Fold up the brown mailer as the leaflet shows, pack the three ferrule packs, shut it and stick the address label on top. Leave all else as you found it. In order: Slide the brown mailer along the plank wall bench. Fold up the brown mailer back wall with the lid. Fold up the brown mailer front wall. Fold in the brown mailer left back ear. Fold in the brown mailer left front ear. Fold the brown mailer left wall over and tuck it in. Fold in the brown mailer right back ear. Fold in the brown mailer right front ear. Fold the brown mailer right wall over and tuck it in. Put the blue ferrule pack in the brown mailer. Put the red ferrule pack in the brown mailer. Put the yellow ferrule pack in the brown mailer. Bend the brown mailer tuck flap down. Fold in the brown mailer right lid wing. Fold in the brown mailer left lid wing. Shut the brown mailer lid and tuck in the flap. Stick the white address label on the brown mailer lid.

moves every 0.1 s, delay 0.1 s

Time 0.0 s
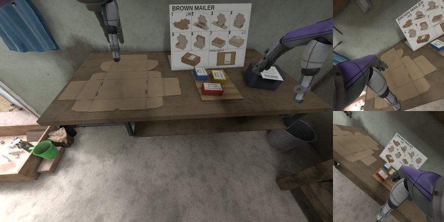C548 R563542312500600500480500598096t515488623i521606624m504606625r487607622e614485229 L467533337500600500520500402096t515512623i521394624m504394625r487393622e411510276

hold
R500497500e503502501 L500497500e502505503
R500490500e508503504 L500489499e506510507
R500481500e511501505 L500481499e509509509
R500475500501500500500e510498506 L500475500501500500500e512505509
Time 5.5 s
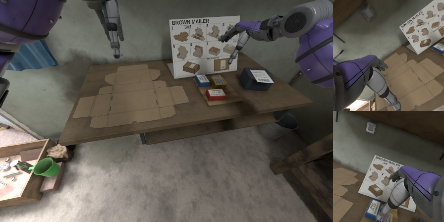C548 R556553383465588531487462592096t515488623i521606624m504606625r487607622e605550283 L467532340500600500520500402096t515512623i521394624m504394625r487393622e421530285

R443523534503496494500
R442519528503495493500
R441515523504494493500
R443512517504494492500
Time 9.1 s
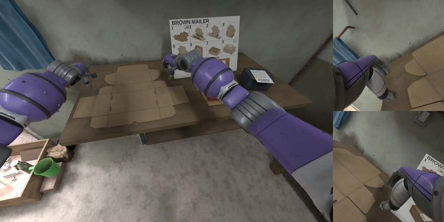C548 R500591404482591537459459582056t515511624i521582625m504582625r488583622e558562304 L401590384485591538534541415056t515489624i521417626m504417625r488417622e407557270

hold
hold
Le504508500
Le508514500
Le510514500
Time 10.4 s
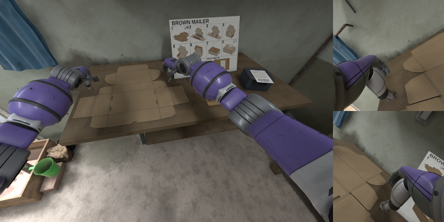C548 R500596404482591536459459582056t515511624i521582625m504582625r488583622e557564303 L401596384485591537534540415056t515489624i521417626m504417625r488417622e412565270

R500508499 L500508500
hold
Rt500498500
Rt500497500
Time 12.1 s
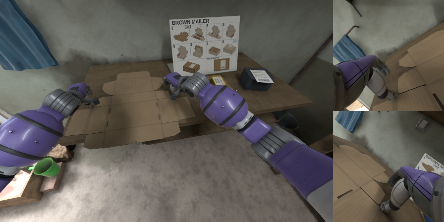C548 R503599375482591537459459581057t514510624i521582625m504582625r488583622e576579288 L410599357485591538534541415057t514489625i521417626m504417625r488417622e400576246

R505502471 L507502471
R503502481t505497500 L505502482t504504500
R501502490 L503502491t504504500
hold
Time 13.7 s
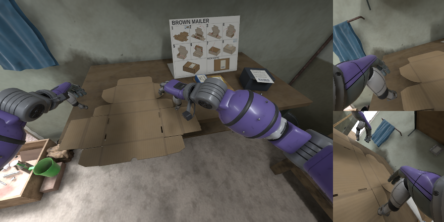C548 R502592348485591539428463559080t516499624i521594625m504594625r488595622e591574282 L410591349521589539539529413056t516489625i521417626m504417625r488417622e391570237

R495499477504484492500 L494499506501503483500
R495499476504484492500 L494499506501503483500
R495499476503483491500 L494499506501504483500
R494499475503483491500e506485505 L494499507501504483500
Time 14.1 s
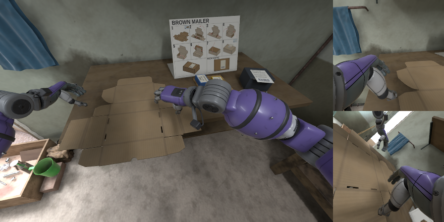C548 R500591338487590541412470538080t515499624i521594625m504594625r488595622e595569283 L408590352544581539540521411056t515489625i521417626m504417625r488417622e390568237

R495499476503484492500 L494499507501504482500
R495499476503484492500 L494500507502503482500
R495500476503484492500 L495500507502503483500
R495499476504483492500 L495500507501504483500
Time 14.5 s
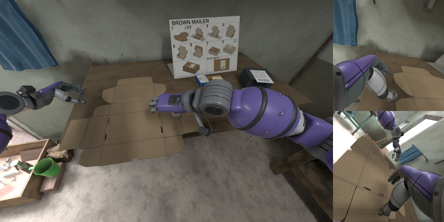C548 R498591328488590543403481514080t515499624i521594625m504594625r488595622e597564284 L406590355565566538540513409056t515489625i521417626m504417625r488417622e391569240

R495499475504483491500 L495500507501504483500
R495499476503484491500 L495500506501503483500
R492501476504485492500t500504500i500497500m500497500r500498500 L495501506501503483500
R480507477507490496500t500505501m500499500r500495500 L495501507501504484500
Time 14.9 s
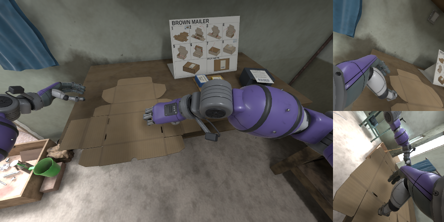C548 R496591318489588545401493489080t515499624i521594625m504594625r488595622e597561287 L405589357581546535537504407056t515489625i521417626m504417625r488417622e397572246

R468514478511495500500t501518501i500490501m500495500 L498504509501504485500
R459518477513499503500t500502500i500497500m500497500 L506517516501502491500
R458518478513500504500t500511499i500493500m500496499 L513529521
R473511486509501503500t499493499i500503499m500499500 L511523515
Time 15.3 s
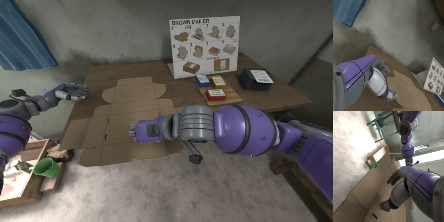C548 R482596308485580558402496481064t515509625i521587626m504590625r488590622e587571288 L406593362590531532533500406056t515489625i521417626m504417625r488417622e404571258

Ri500503500 L504509506
R499500499
hold
R500502500
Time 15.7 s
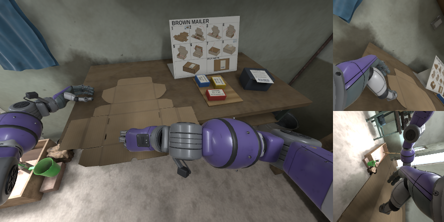C548 R477598306484576563402495482070t514505624i521590626m504589625r488590622e580578287 L408597365590531532533500406056t515489625i521417626m504417625r488417622e408569264

R501508498
R502514495500501500500
R502514496
R501512498
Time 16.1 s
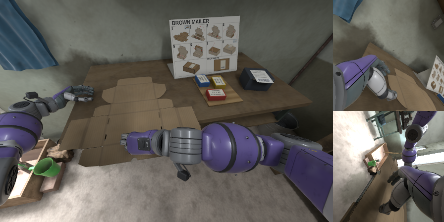C548 R477602305485577563402495483070t514504624i521590626m504589625r488590622e580579285 L408597365589531532533500406056t515489625i521417626m504417625r488417622e408569264

R500509500t501500500
R500509500
R500508500
R500508500
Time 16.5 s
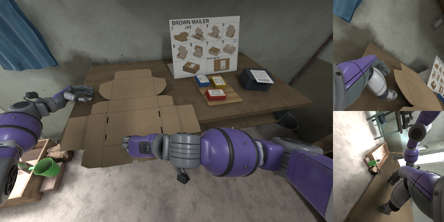C548 R478606305485576563402495483070t514504624i521590626m504589625r488590622e581581283 L408597365589532532534500406056t515489625i521417626m504417625r488417622e408569264

R500508500
R500508500t502500501 L502500501
Rt503500501 L512500505
L524500509
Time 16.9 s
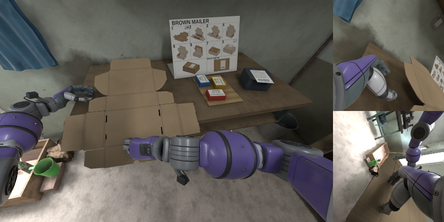C548 R478609305485576563402495483070t514504625i521590626m504589625r488590622e582582281 L409597365589531532534500406056t515489625i521417626m504417625r488417622e408569264

R500500500 L529500511500501499500
Rt502500500 L530500511
L530500512500501500500
Rt501501499 L527501511e506504502
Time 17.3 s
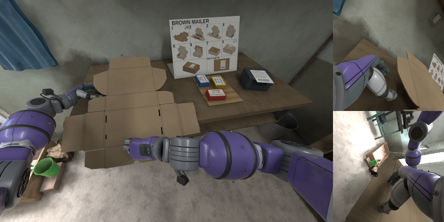C548 R478609305485576563402495483071t516504625i521590626m504589625r488590622e582582281 L423597371590531530532500405056t515489625i521417626m504417625r488417622e413573265

Re501498502 L517500507e503502501
hold
hold
hold
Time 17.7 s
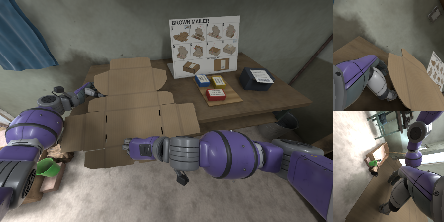C548 R478609305485576563402495483070t516504624i521590626m504589625r488590622e582582282 L427597372590531530532500405056t515489625i521417626m504417625r488417622e414573265

R500490500t500501500
R500479501t500498500i500502500m500502500r500502500
R500474507501500500500t499495500i500505500m500505500r500505500
R499476516502501501500t499500501i500499500m500500499r500499500
